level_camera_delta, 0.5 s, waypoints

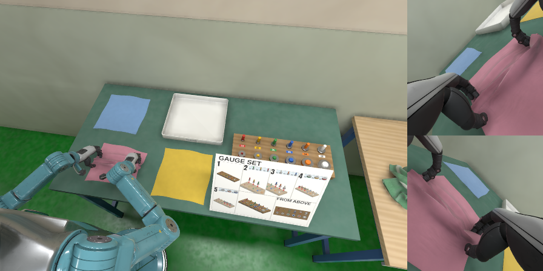R -350 980 416, 0 100 1, 7 -1 100, 26, tips 16 30 123, 21 67 124, 4 74 125. L -551 980 453, 1 100 1, -28 1 -96, 40, tips 15 -20 123, 21 -72 124, 4 -79 124. Base. Camera 1834, -2 86 52, 100 2 0

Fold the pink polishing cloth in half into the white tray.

R501503500500500500524t499484501i500513501m500506500 L500504501500500500509t500506501i500492501m500499501 B500500500
